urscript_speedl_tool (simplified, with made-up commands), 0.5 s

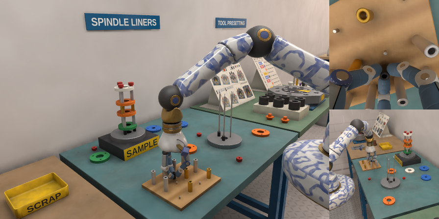R 14 430 699, 1 100 0, -99 1 15, 10, tips 0 -12 146, 12 6 147, -11 6 147. Base. Camera 1289, -1 29 96, 100 4 0

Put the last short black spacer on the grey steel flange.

speedl(in_tool([-0.042, -0.027, -0.115, 0.00, 0.00, -0.08]), a=5)
rq_move(255)
set_thumb([0.000, 0.000, 0.000])
set_index([0.000, 0.000, 0.000])
set_middle([0.000, 0.000, 0.000])
set_base([0.000, 0.000, 0.000])
